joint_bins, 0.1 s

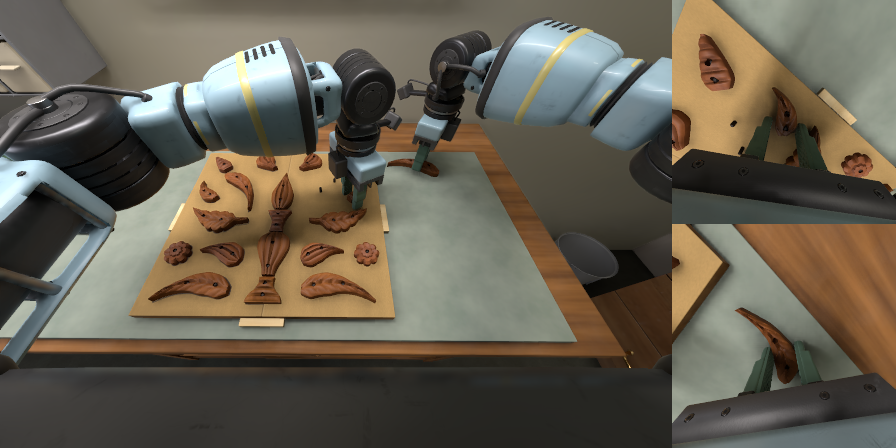R joints 131 25 -102 63 -80 84 -22, 656 -204 29, 0 1 -100, 85 -52 0, 30. L joints 125 5 -88 78 90 -92 10, 532 -34 40, -1 0 -100, -89 -45 1, 33. Torso joints 296. Base. Head 0 55. Camera 219 0 386, 57 0 -82, 0 -100 0

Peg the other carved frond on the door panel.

130 128 129 128 129 130 128 0 129 128 129 129 129 126 128 94 128 128 128 128 128 128
